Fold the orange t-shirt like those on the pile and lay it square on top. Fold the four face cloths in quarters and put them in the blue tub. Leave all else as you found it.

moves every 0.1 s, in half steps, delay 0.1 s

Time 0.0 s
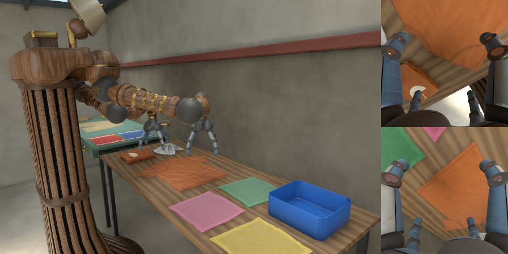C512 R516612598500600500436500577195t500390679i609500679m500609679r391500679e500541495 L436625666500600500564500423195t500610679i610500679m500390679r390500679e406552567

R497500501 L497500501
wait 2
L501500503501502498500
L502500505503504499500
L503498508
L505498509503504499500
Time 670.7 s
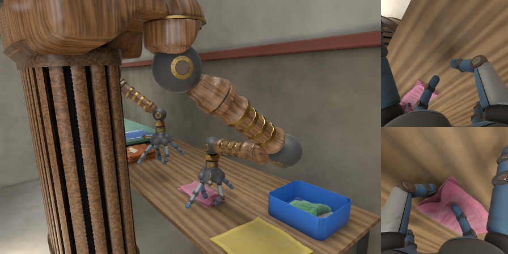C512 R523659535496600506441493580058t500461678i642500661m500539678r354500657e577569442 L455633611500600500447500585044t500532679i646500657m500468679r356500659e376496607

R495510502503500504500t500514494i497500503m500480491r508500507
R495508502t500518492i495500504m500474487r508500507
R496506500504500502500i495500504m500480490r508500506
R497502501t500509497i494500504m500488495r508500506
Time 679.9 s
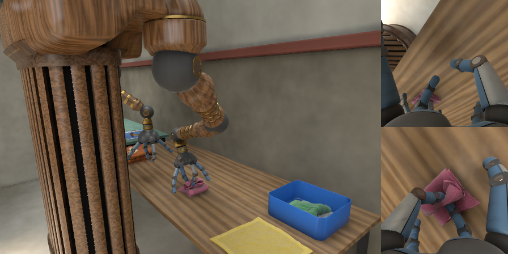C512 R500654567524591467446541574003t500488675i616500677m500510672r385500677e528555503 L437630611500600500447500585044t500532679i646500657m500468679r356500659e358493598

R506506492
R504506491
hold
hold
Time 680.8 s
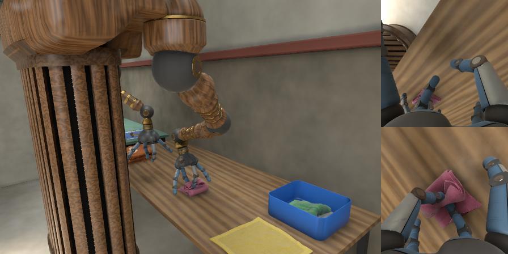C512 R501655566523592468446539574003t500488675i616500677m500510672r385500677e530556501 L437630611500600500447500585044t500532679i646500657m500468679r356500659e358493598

R496502503507500504500r499500500
R496500503507500504500t500507496i508500496m500491495r491500496
R494502504506500505500t500497501i517500491m500504502r480500489
R492500507510500507500t500490504i525500484m500513506r477500486
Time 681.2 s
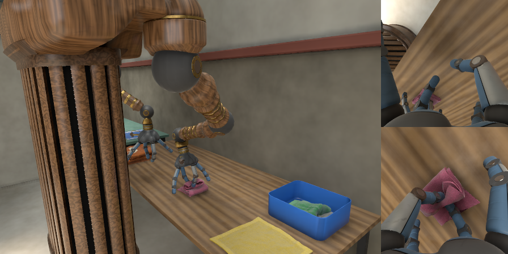C512 R499655567521594473444534576003t500487675i619500675m500510673r381500675e533555500 L437630611500600500447500585044t500532679i646500657m500468679r356500659e358493598

R490498511512500508500t500489504i518500489m500514506r481500487
R488496516513500511500t500486504i514500490m500516506r486500489
R483496521513500511500t500491502i509500493m500507502
R482498523514500509500t500489501m500507501
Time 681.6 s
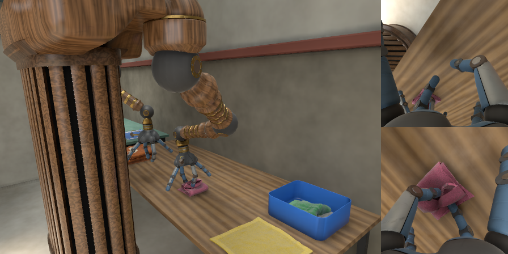C512 R497655571514597481442524578032t500474679i642500661m500525679r358500660e536556498 L437630611500600500447500585044t500532679i646500657m500468679r356500659e358493597

R481498520514500509500t500494500m500501500
R484496519512500508500t500493500i501500499m500504500
R488498516508500506500t500498499r499500500
R486500515506500505500t500501499m500504499
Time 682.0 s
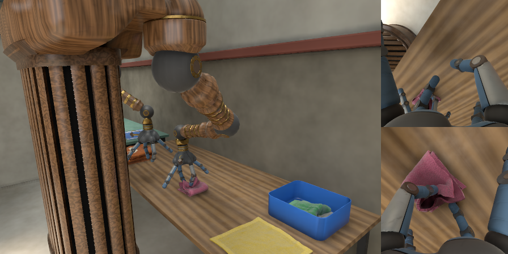C512 R493654576508599489441514580044t500465680i646500658m500529679r355500658e538557497 L437630611500600500447500585044t500532679i646500657m500468679r356500659e358493597

R486500515506500505500m500503500
R487500514509500504500
R487500514509500504500m500502500
R487500514506500505500m500502500e498496504
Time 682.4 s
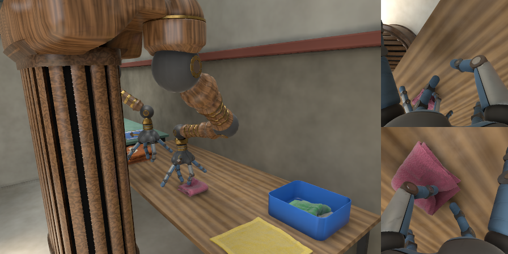C512 R490654580505600494441508580046t500467679i646500657m500532679r354500657e537557497 L437630611500600500447500585044t500532679i646500657m500468679r356500659e358493598

R489500514506500505500t500499500m500503500
R488502516508500506500m500502500
R489502513506500505500
R493502505505500503500
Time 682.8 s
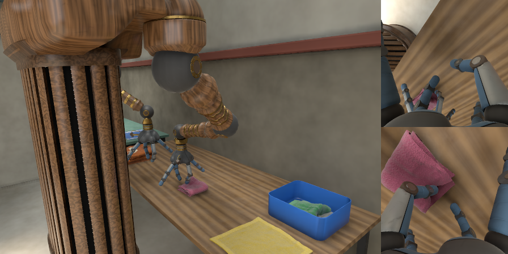C512 R487654584501600498441502580049t500466679i646500657m500535679r354500658e536557498 L437630611500600500447500585044t500532679i646500657m500468679r356500659e358494597

hold
R499500497
hold
R501496498t500497500m500503500
R502480496500496500500
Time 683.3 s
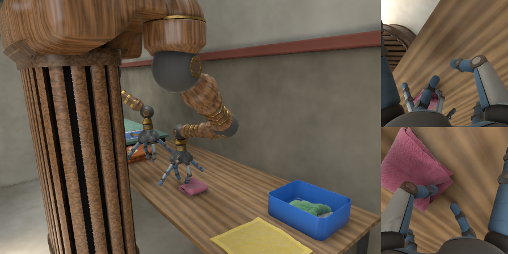C512 R486654585500600500441500580049t500466679i646500657m500535679r354500658e536558497 L437630611500600500447500585044t500532679i646500657m500468679r356500659e358493597

R504462493500490500500
R507456490500486500500t500496500m500504500
R510458489500484500500t500497500m500503500
R511466487500480500500t500495500m500505500
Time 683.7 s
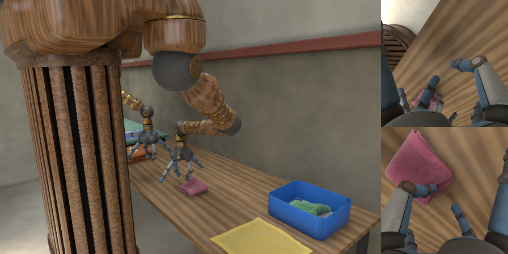C512 R487648584500600500436500577056t500462679i646500657m500538679r354500658e540556497 L437630611500600500447500585044t500532679i646500657m500468679r356500659e358494597

R511476486500474500500t500498500m500503500e523482498
R516482481498472499500t500495500m500506500e525482494
R517480479498472499500t500498500m500503500e527486491
R520482477499470502500t500494500m500506500e530488488
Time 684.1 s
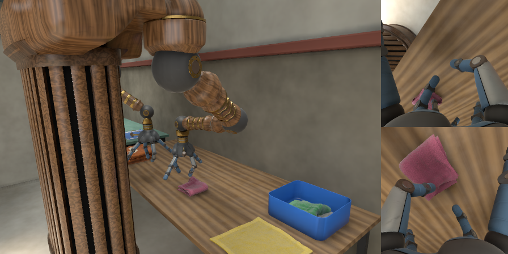C512 R490641581500600500423500563065t500458679i646500657m500542679r354500658e546552495 L437630611500600500447500585044t500532679i646500657m500468679r356500659e358493597

R521484475499470502500t500497500m500502500
R525488472500470500500t500493500m500506500
R523490471500470500500t500498500m500502500
R525490472500472500500t500494500m500507500
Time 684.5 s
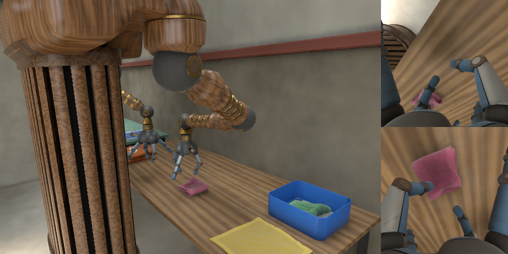C512 R495638576500600500410500544075t500452679i646500657m500547679r354500658e554550492 L437630611500600500447500585044t500532679i646500657m500468679r356500659e358493597

R526494470498476499500t500498500m500503500 L499500497
R523498471498478499500t500495500m500505500
R519498474500478500500
R519498476500482500500
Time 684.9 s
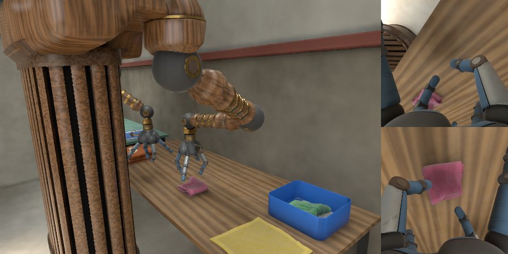C512 R500636570500600500403500526085t500448679i646500657m500552679r354500658e560549487 L437630611500600500447500585044t500532679i646500657m500468679r356500659e358493597

R515500478498486499500
R509500486
R503500495500498500500e504492502
hold
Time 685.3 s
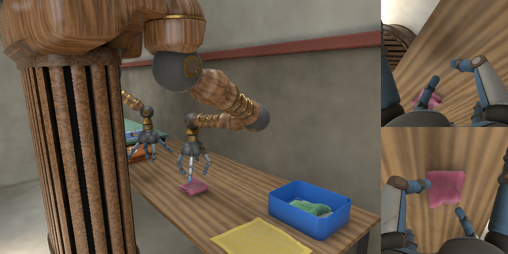C512 R503636567500600500401500515090t500445679i646500657m500554679r354500658e564549484 L437630611500600500447500585044t500532679i646500657m500468679r356500659e358493597

hold
Rm500501500
Rt500492502i495500504m500508502r505500504
Rt500474505i484500512m500526504r516500512
Rt500457503i472500518m500540503r528500518
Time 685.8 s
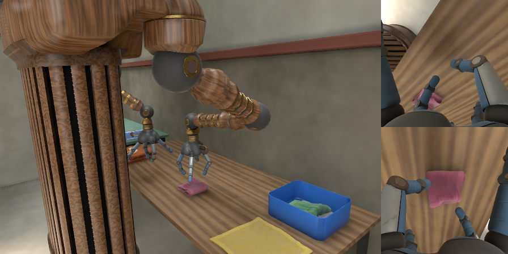C512 R503636567500600500401500515093t500444679i645500658m500556679r355500659e564548484 L437630611500600500447500585044t500532679i646500657m500468679r356500659e358493597

Rt500457498i469500517m500543498r530500516
Rm500533496r522500511
Rt500484496
Rt500492498m500508498
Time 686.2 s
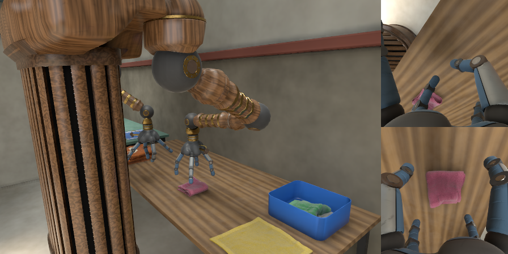C512 R503636567500600500401500515186t500396681i614500677m500602681r386500677e564548484 L437630611500600500447500585044t500532679i646500657m500468679r356500659e358493597

hold
Rt500500499r501500500
Rt500504501i497500501m500498500r503500500
Rt500507502i492500503m500493502r508500502
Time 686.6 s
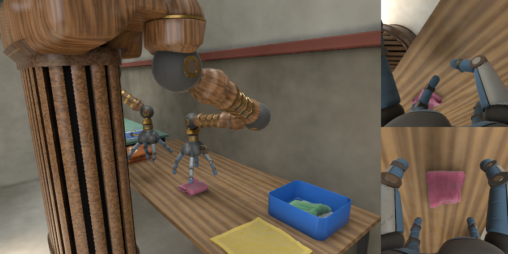C512 R503636567500600500401500515195t500389678i610500678m500609679r390500679e564548484 L437630611500600500447500585044t500532679i646500657m500468679r356500659e358493597

R502502496502500501500t500503501i497500501m500499500r502500500
R503504495m500499500r501500500
R503504495501500503500t500505501i492500502m500492502r508500502
R501504494t500500499i501500499m500500499r500500499
